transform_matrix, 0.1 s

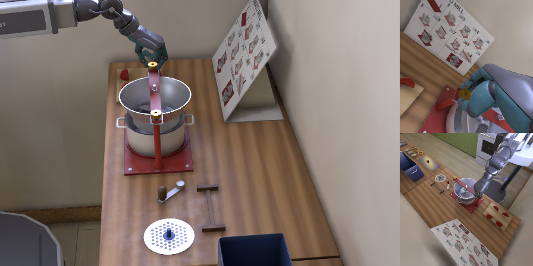R 675 3 201, -1 1 -100, 98 -19 -1, 19, tips 16 31 121, 24 63 123, 5 66 123, -8 28 67, -16 31 57. Base. Camera 460 -1678 1142, 17 80 -58, 98 -21 0
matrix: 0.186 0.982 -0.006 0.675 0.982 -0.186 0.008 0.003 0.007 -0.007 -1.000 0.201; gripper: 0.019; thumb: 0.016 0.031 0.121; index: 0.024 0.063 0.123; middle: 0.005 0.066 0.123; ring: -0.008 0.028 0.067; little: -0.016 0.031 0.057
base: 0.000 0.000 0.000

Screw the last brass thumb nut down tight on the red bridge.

matrix: 0.619 0.785 -0.004 0.675 0.785 -0.619 0.007 0.003 0.003 -0.007 -1.000 0.200; gripper: 0.004; thumb: 0.019 0.060 0.108; index: 0.021 0.047 0.118; middle: 0.005 0.047 0.116; ring: -0.008 0.028 0.065
